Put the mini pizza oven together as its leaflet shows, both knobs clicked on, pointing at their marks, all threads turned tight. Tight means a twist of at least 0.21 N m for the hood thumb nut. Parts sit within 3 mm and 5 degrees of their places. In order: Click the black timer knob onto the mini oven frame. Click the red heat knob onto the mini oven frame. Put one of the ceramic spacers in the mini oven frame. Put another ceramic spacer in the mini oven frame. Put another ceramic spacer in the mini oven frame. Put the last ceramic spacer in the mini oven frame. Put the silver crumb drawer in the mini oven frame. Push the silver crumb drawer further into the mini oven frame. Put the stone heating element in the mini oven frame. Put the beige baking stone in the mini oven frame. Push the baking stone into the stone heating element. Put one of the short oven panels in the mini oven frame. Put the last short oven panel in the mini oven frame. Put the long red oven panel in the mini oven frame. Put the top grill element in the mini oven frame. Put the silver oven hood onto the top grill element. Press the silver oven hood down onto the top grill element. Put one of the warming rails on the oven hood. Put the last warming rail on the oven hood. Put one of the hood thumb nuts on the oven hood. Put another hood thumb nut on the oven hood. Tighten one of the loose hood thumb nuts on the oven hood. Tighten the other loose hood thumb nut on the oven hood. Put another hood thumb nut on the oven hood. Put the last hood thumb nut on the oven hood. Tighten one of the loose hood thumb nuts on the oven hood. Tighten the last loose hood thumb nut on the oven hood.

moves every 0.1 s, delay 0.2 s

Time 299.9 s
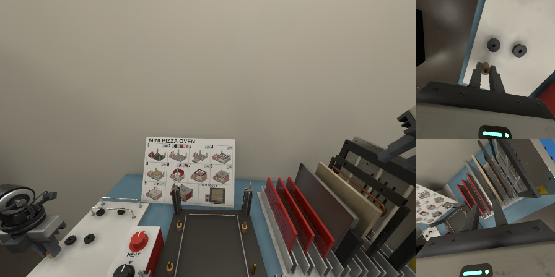C523 R601541316502589545589519458030e631527237 L388616316501600501600499505018e373541248 E502523

L540473498500505500500
L546476498500506500500
L548478497499506500500
L548478497500506500500
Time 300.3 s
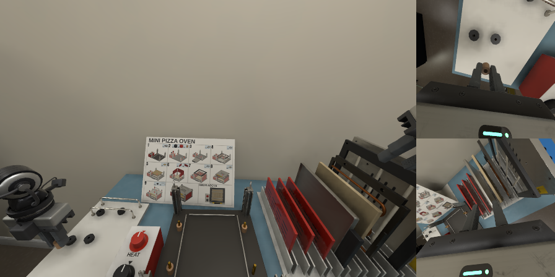C523 R601541316502589545589519458030e631527237 L404604315500600500600500498018e373540250 E502523

L548481497500506499500
L550485497500506499500
L551491497500506500500e511497535
L553496497500506500500e514496539
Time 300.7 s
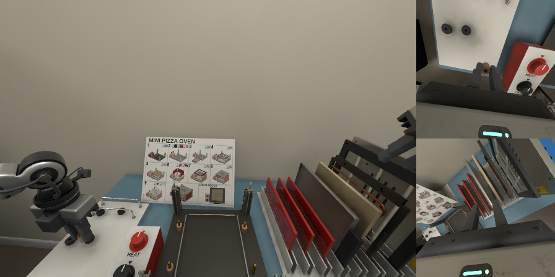C523 R601541316502589545589519458030e631527237 L425596313500600500599500489018e376540260 E502523

L553499497499506499500e519498540
L553500497499507499500e523500541
L554500497500507499500e528500543
L556501496500506499500e534500543
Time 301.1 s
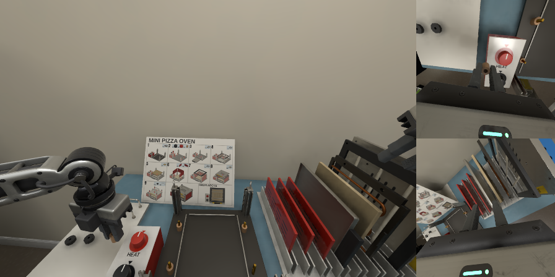C523 R601541316502589545589519458030e631527237 L448595311500600500598500480018e384539277 E502523

L555502497500506499500
L554504497500506500500
L553506497501506500500
L552508497501506499500
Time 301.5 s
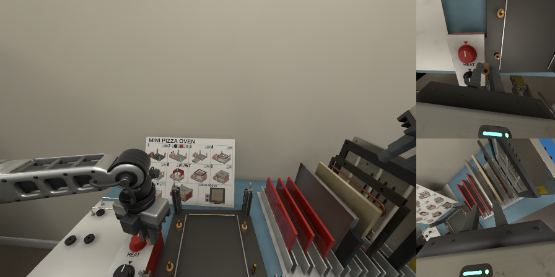C523 R601541316502589545589519458030e631527237 L472596310500600499596500471018e401539295 E502523

L552509496500506499500
L553509497500507499500
L553509497500507499500
L552509497500506499500
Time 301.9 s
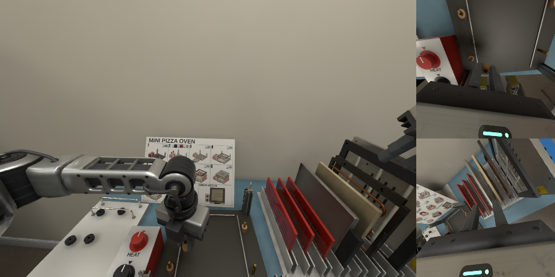C523 R601541316502589545589519458030e631527237 L495599308500600500592500462018e422542307 E502523

L552509497500506500500
L552509497500506500500
L551509497501506499500
L549510497501506499500
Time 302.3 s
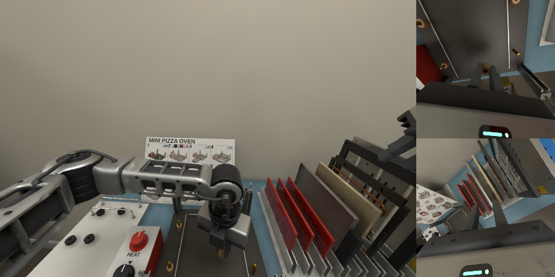C523 R601541316502589545589519458030e631527237 L517603306500600499589500453018e445545311 E502523

L538513497500504499500
L524515499500503500500
L510513501
L503509500
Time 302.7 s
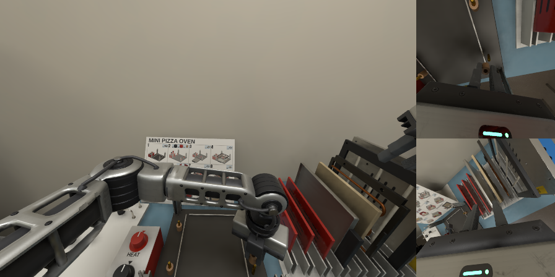C523 R601541316502589545589519458030e631527237 L534609305500600500585500448018e461548309 E502523

L500504500
hold
hold
L500501500
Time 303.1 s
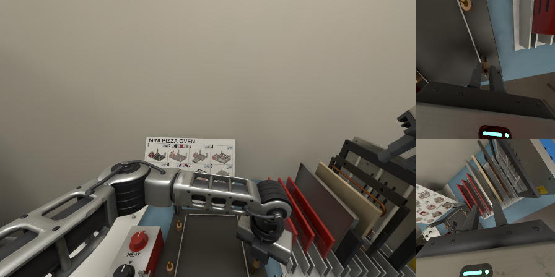C523 R601541316502589545589519458030e631527237 L535611305500600500585500447018e462549308 E502523

L499502500
L499504500500500499500
L499505501
L500505500
L500505500
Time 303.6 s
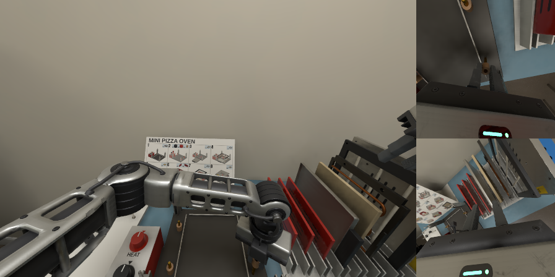C523 R601541316502589545589519458030e631527237 L534612305501600500585499447018e462550308 E502523

L501506500
L500506500
L500505500
L500505500
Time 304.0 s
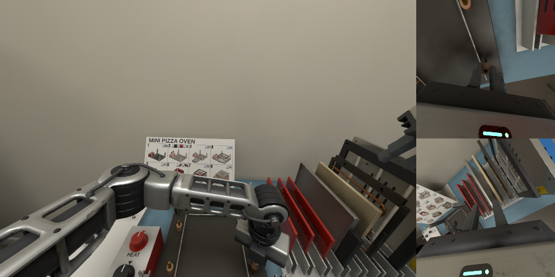C523 R601541316502589545589519458030e631527237 L535615305501600500585499447018e462551308 E502523

L500505500
L500505500
L500506500
L500506500
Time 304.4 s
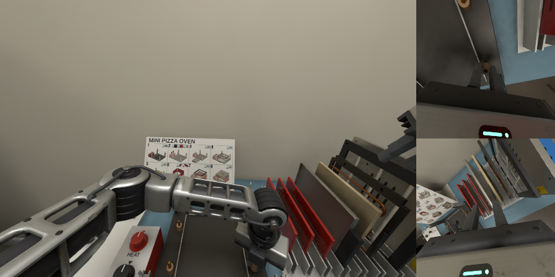C523 R601541316502589545589519458030e631527237 L534617305501600500585499447018e462552308 E502523

L500505500
L500505500
L500505500
L500505500
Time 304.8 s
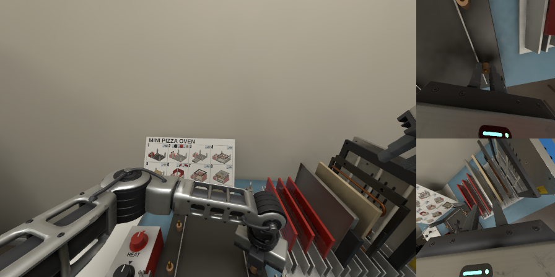C523 R601541316502589545589519458030e631527237 L534619305501600500585499447018e462554308 E502523

L500505500
L500506500
L500506500
L500505500
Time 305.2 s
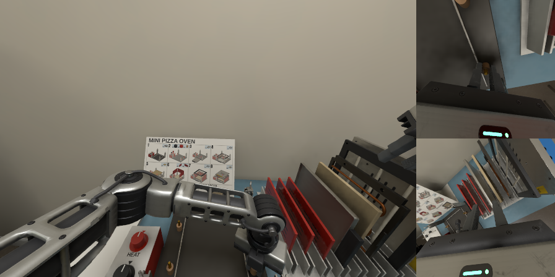C523 R601541316502589545589519458030e631527237 L535621305501600500585499447018e462555307 E502523

L500503500500500500510
hold
hold
hold
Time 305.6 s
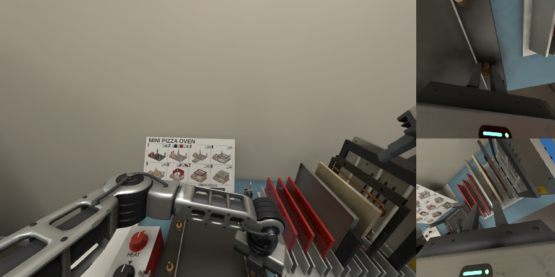C523 R601541316502589545589519458030e631527237 L534623305501600500585499447028e463555307 E502523

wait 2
E495508
E483530
E468556
E460571
E464564
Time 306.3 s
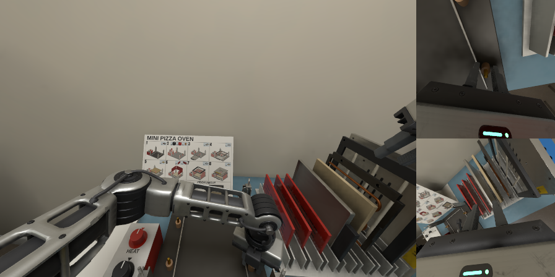C527 R598540320500589545590519461030e631526242 L532622307501600500587499451028e460554306 E500527

hold
hold
hold
hold
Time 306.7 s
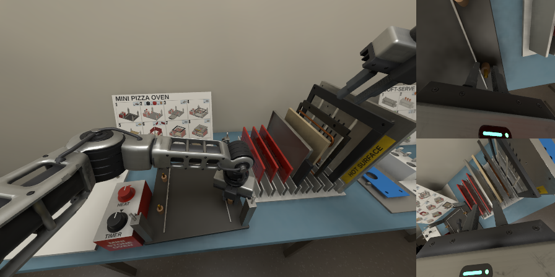C541 R585536334494589544595519474030e628521261 L521618312501600500593499463028e450550301 E492541

hold
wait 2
L500494500
L500486500
L501474500500499500500
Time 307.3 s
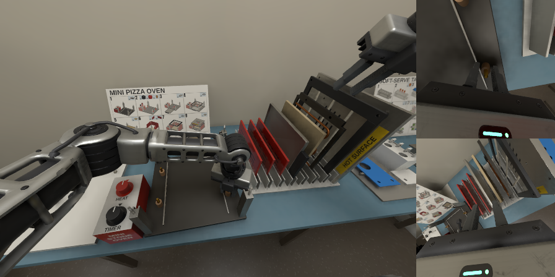C542 R584535335494589544595519475030e628521262 L520617312501600500593499464028e449549301 E492542

L501464500500498499515
L501454500500495498500
L501448499499492497500
L501445500499491496500
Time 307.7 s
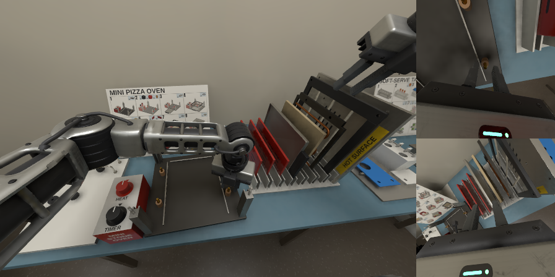C542 R584535335494589544595519475030e628521262 L521605312502600500594498466043e448542302 E492542

L501444500499491495500
L501445500499491495500
L500447500499491496500
L497450499500490496500
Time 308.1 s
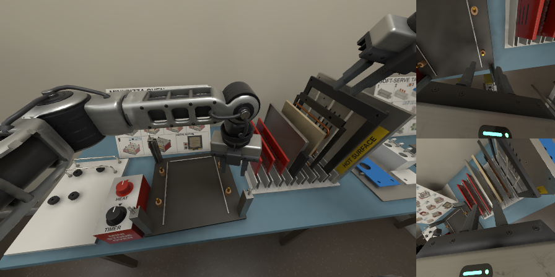C542 R584535335494589544595519475030e628521262 L521578312510600500598490480043e444531303 E492542

L492455498500490496500
L477468496500491496500
L463482494500491495500
L454493492500491495500
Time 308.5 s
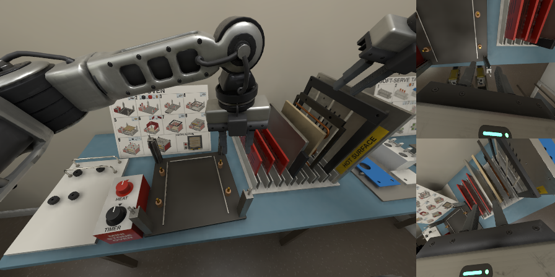C542 R584535335494589544595519475030e628521262 L518560311515599501599485493043e438523302 E492542

L450499491500491496500
L448501490500491496500
L446501490500490496500
L445501490501490496500
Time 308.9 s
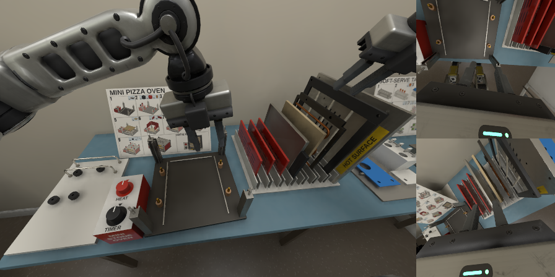C542 R584535335494589544595519475030e628521262 L498557308521598505597478506043e415526295 E492542

L445501490501491496500
L447501490500491496500
L448501491500491496500e456506450
L447500491500491496500
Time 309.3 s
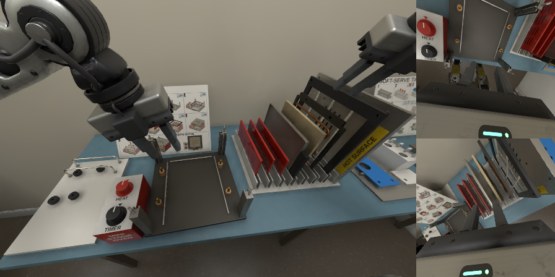C542 R584535335494589544595519475030e628521262 L475557304527596510594471520043e392530279 E492542

L445500491501491496500
L445500490501491497500
L446500490501490497500
L447500491502491497500
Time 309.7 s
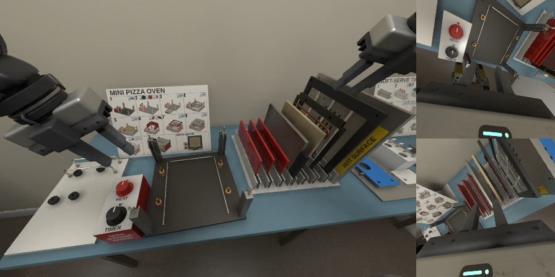C542 R584535335494589544595519475030e628521262 L452557300532594515588465532043e376533253 E492542

L447500492502491497500
L446500491502491496500
L446500491502490496500
L445500491503490497500
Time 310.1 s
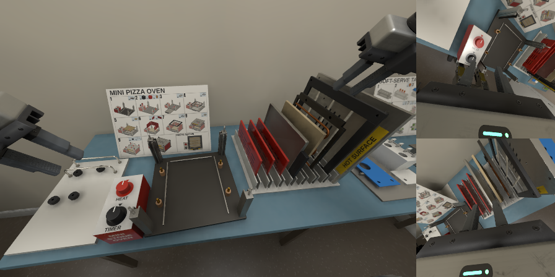C542 R584535335494589544595519475030e628521262 L426557296535591523579458544043e372531224 E492542

L446500491502491497500e508496460
L448499491502491497500
L453499492502492497500
L465500494501494498500
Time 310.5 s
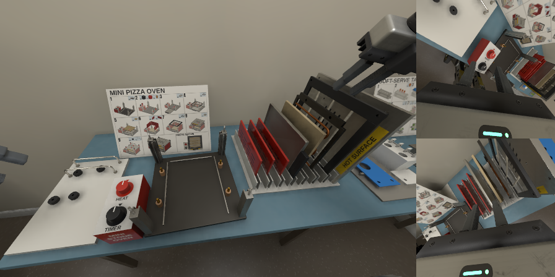C542 R584535335494589544595519475030e628521262 L405557293536588530571453552043e376529206 E492542

L478501497501496499500
L490500499
L497500499500499500500
L500500500
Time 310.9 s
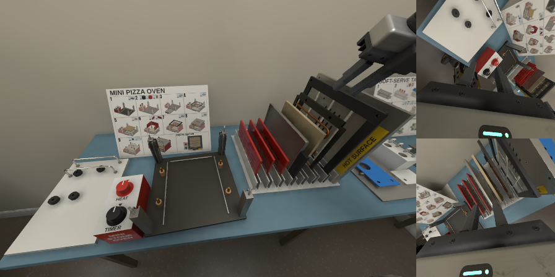C542 R584535335494589544595519475030e628521262 L392556291536586536565449556043e377528202 E492542

hold
hold
hold
B496500502
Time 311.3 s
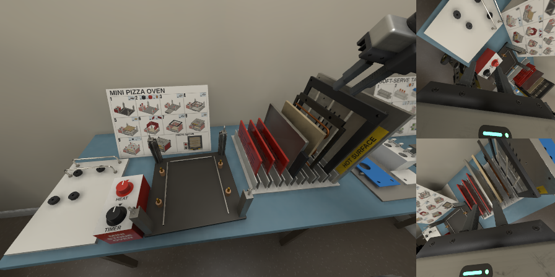C542 R584535335494589544595519475030e628521262 L392556291536586535565449556043e377528202 E492542

B486500509
B471500518
B457499527
L499499496 B447498533
R500499499 B442498535
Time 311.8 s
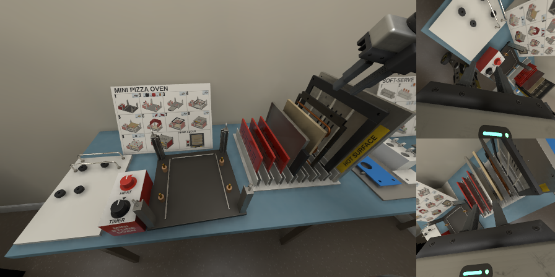C542 R584536335494590544595519475030e628521260 L392557291536586535565450557043e378528197 E492542

R500500500 B444498534
B450499531
B461499525
L501500502 B475499517
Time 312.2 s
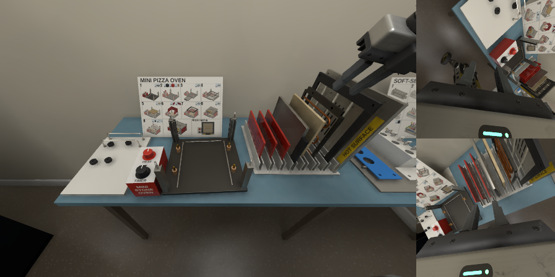C542 R584535335494589545595519475030e628521261 L391556291536586536565449556043e378528198 E492542

R501501502 B489500507
B490500497
B478500489
B461500484
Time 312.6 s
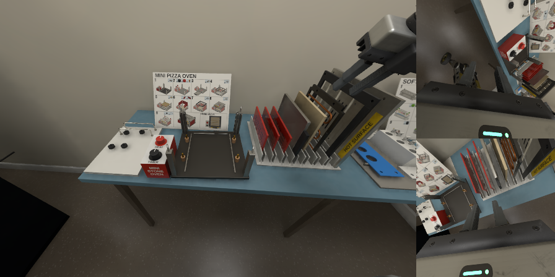C542 R584535335494589544595519475030e628521261 L392556291536586536565449556043e377528201 E492542

B450501482
R500499497 L500499498 B449501481
B455501483
B468501487
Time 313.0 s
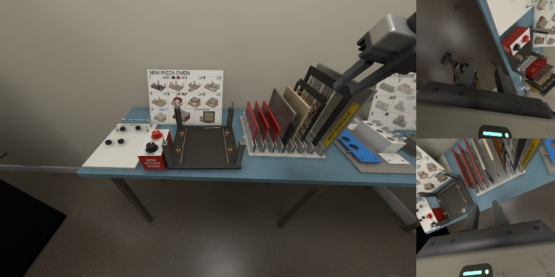C542 R584535335494589544595519475030e628521259 L391556291536586536565449556043e377528200 E492542

B484500494
hold
hold
hold
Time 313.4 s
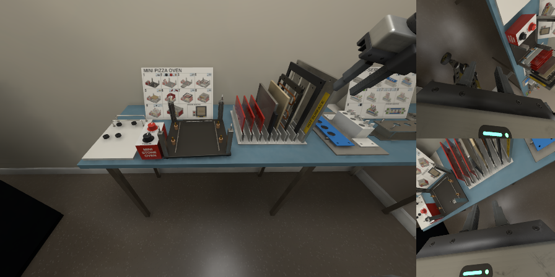C542 R584535335494589545595519475030e628521263 L391556291536586536565449556043e377528202 E492542

hold
hold
hold
hold
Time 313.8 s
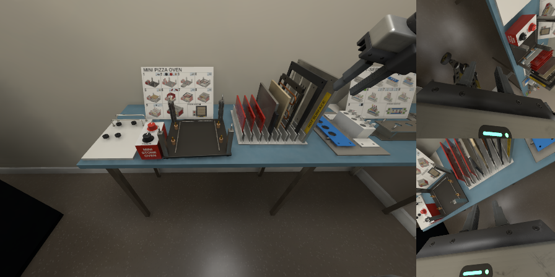C542 R584536335494589544595519475030e628521262 L392556291536586535565449556043e377528202 E492542

R499500500
R495501501500499502500
R489503503500498505500
R484505505500498508500
R478506506500498511500
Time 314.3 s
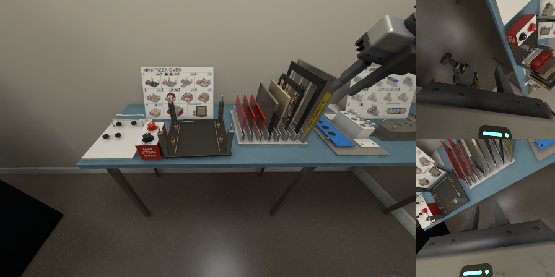C542 R581536336489589544594524476030e628521262 L392556291536586535565449556043e377528202 E492542

R472507507499497514500
R466507507499496517500
R462506507499497520500
R458504507498498523500e499507507
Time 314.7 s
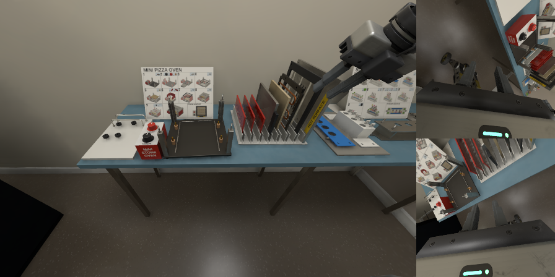C542 R570539339471586543589541480030e628521264 L392556291536586535565449556043e377528202 E492542

R456501507496500526500
R456499508495502529500
R458495509494504531500
R461493511493506533500e499508506
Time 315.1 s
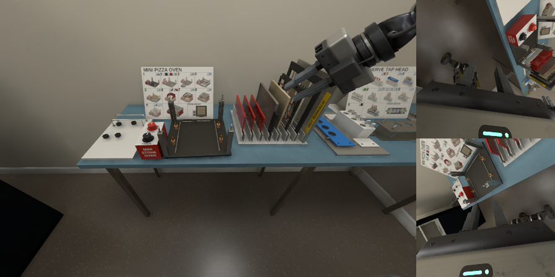C542 R552540342441571539568569477030e627523267 L392556291536586535565449557043e377528202 E492542

R466490515491509534500e499511507
R473489519489512535500e498511508
R482489523488515535500e499512506
R491492528486518535500e499512505
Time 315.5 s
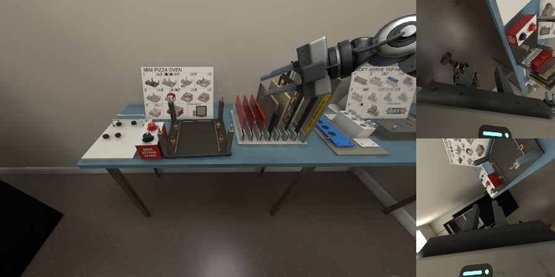C542 R537536348418541541524589460030e626527270 L392556291536586535565449556043e377528202 E492542

R501498532485520534500e499512505
R511504535484522532500e499513504
R520512535483524529500e499514502 Le499503501
R527520534482526527500
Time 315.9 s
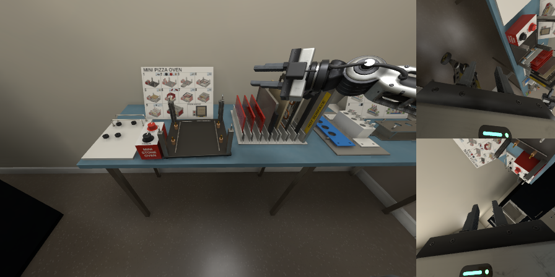C542 R537535362420510560467575443030e625532272 L392556291536586535565449556043e377528202 E492542

R533529531482527525500
R537536527482527522500e498514501
R539542521482526519500e499515499
R540546515483525515500
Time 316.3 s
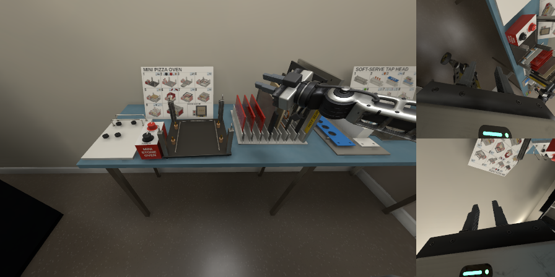C542 R553549376451505587419534452030e625538273 L392556291536586536565449556043e377528202 E492542

R539546509484524513500
R537545503485523511500e500508498
R533542498487521508500e500511497
R528537495488517506500
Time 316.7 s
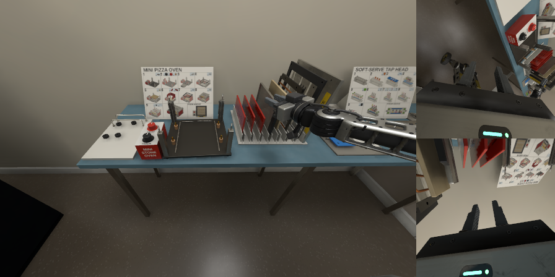C542 R567567379477518596404511475030e625542272 L392556291536586535565449556043e377528202 E492542

R523531493490514505500
R519525493492512503500
R513519494494508502500
R507510497497505501500
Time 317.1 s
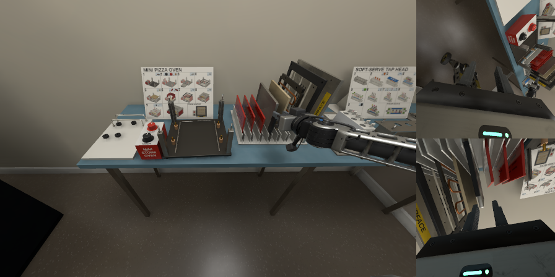C542 R578581377497531595400501497030e625545271 L392556291536586535565449556043e377528202 E492542

R503504499
hold
R500500500
hold
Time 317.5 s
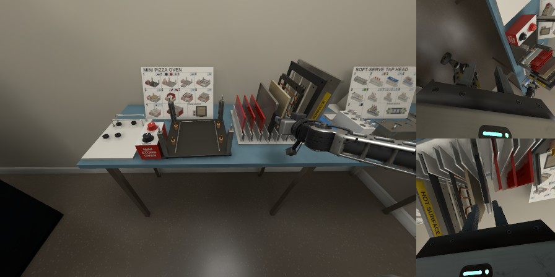C542 R580583376501534594400500501030e625545271 L392556291536586535565449556043e377528202 E492542

hold
R500501504
R500503509
R499505514499499500500
R500507518
R500508522
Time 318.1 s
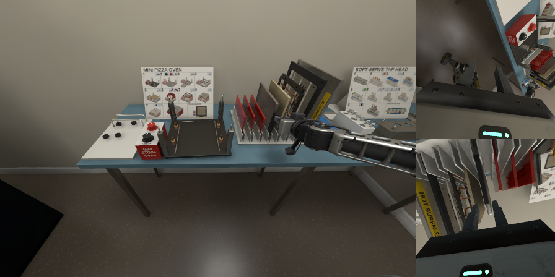C542 R580584378501534594400500501030e623547274 L392556291536586535565449556043e377528202 E492542

R500508524
R500509526
R500510527
R500509524
